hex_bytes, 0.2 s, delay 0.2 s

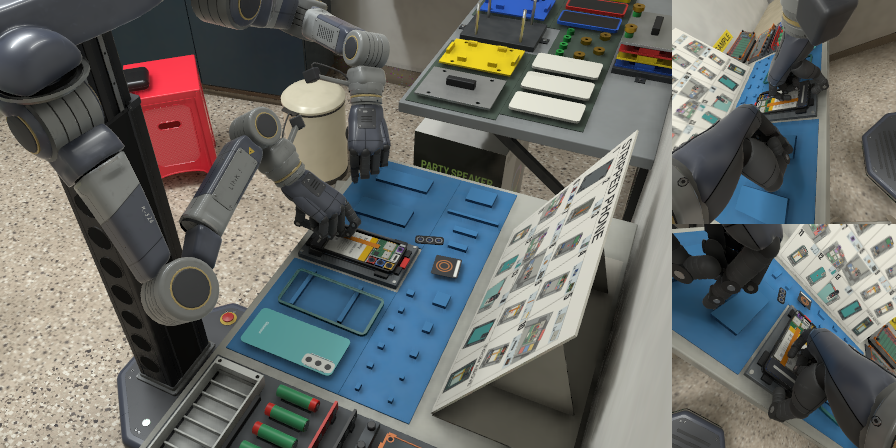R -56 818 869, -2 100 -2, 93 1 -38, 30, tips 16 16 107, 16 79 107, 7 44 73, -10 40 64, -22 40 56. L 3 780 986, -8 100 -5, -5 5 100, 0, tips 21 -44 81, 17 -47 124, 6 -44 74, -10 -40 66, -22 -39 60. Base. Camera 834, -3 67 74, 100 5 0

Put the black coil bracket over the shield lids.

8008027B4800800800AEC800800800800800800800800800800800800800800800800800800800800800FFF800800800800800800800800800800800800800800800800800800
